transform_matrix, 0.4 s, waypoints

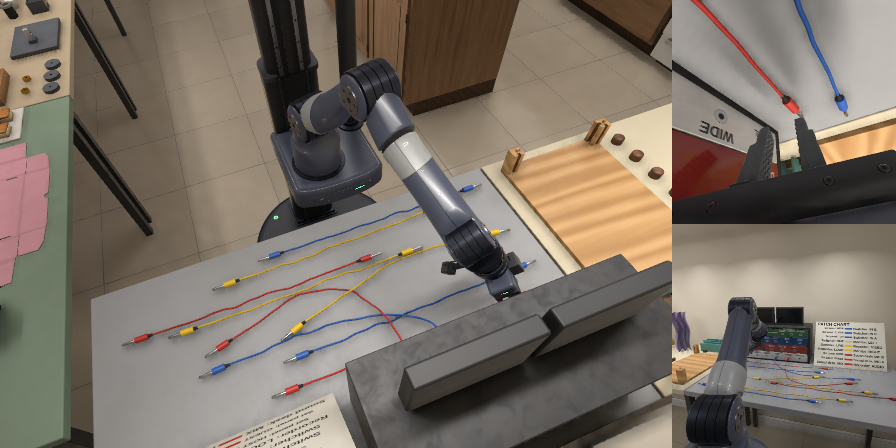R 675 234 70, 22 53 -82, -96 28 -7, 27. Base. Camera 927 -212 886, -56 16 -82, 36 93 -6
matrix: -0.186 -0.958 0.218 0.675 -0.799 0.277 0.534 0.234 -0.572 -0.075 -0.817 0.070; gripper: 0.027
base: 0.000 0.000 0.000

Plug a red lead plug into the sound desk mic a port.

matrix: -0.006 -0.994 0.113 0.675 -0.818 0.069 0.571 0.259 -0.575 -0.089 -0.813 0.057
